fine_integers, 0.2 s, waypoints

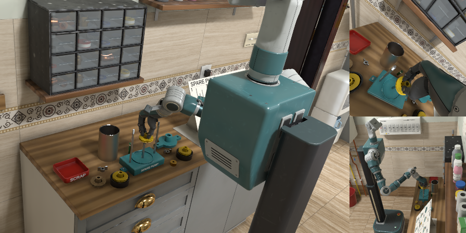R 536 -113 994, 1 -1 -100, 100 0 1, 10, tips 15 31 124, 24 55 125, 7 58 126, -10 43 56, -22 42 51. Base. Camera -349 691 1721, 60 -65 -47, -66 -73 15
53630,-11303,99369,22112,22176,-17,1042,1485,3113,12421,2393,5523,12525,681,5788,12577,-1032,4313,5555,-2187,4172,5055,0,0,0

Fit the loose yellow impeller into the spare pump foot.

53797,-11035,99267,22116,22173,-14,0,1498,4211,12122,2252,5133,12382,582,5037,12245,-1069,4262,5595,-2109,4094,5143,5,-13,1
